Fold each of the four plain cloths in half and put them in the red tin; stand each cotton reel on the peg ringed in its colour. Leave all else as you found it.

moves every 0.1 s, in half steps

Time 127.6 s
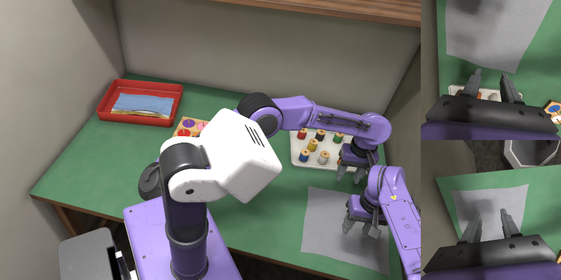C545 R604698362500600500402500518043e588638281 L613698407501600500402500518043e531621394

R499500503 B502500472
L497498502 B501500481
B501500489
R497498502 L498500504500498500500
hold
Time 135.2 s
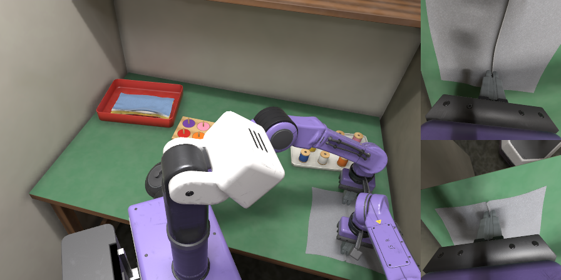C545 R604722361500600500404500529002e588651280 L617723404500600500404500529002e542632394

R500496500 L500498500
R500486500 L500488500
R500474500 L500474500
R500460500 L500460500
R500450500 L500450500
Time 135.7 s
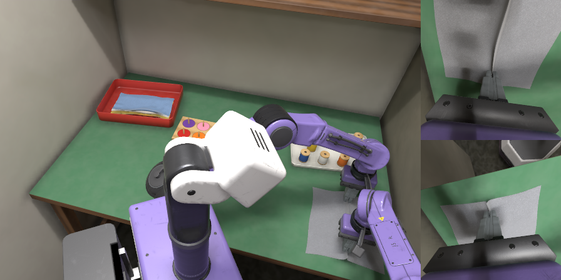C545 R604718361500600500404500529002e588649280 L617718404500600500404500529002e541630394

R502440499 L500440500
R502434499 L502434499
R500428500 L502428499
R499426498 L501426497
R499426498 L499426498
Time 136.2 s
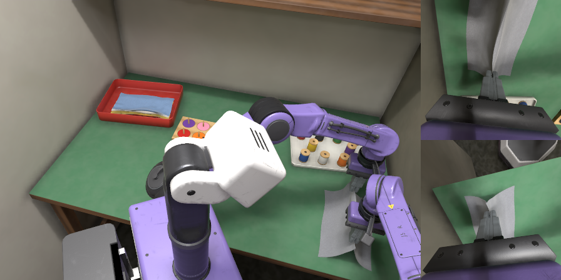C545 R604702361500600500404500529002e587641279 L617703404500600500404501529002e538624393

R501428497500498500500 L499428498
R504428495500494500500 L496428498501496502500
R509428492500490500500 L495428496501490502500
R513428484500488500500 L492428491500486500500
R516432477500484500500 L493432486500484500500
